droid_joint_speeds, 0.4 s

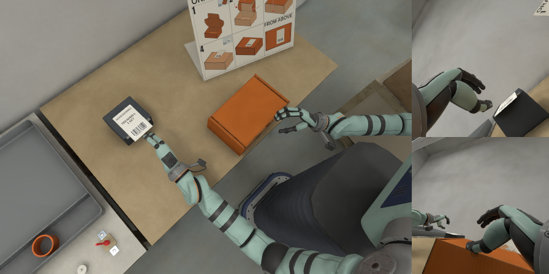R joints -1 28 -44 110 33 19 2, 362 -12 127, 48 80 -36, 59 1 81, 44, tips 13 11 104, 18 68 105, 4 68 105. L joints 13 11 7 82 -10 9 16, 600 320 124, 88 3 -47, -47 -1 -88, 26, tips 13 -20 105, 18 -59 105, 3 -59 106. Torso joints 292. Base. Camera 329 402 858, 21 -27 -94, -69 -72 5

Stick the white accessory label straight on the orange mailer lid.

[0.00, 0.00, 0.00, 0.00, 0.00, 0.00, 0.00, 0.45, 0.000, 0.000, 0.000, 0.000, 0.000, 0.000, 0.000, 0.000, 0.000, 0.21, -0.08, 0.10, -0.49, -0.11, 0.34, -0.19, 0.75, 0.001, -0.008, 0.000, 0.001, 0.009, -0.001, 0.000, 0.005, -0.001, 0.000, 0.000, 0.000, 0.000]
